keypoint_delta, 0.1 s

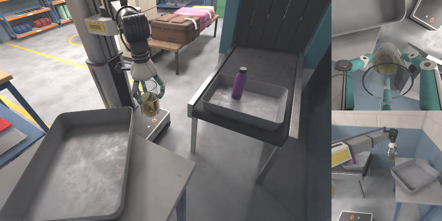R -100 395 523, 0 100 0, 61 0 79, 72, tips 0 -43 146, 39 23 147, -37 22 146. Camera 784, -5 68 74, 100 8 0

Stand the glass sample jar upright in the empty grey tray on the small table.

R453500472503500515493501484t500521495i465484488m534486488
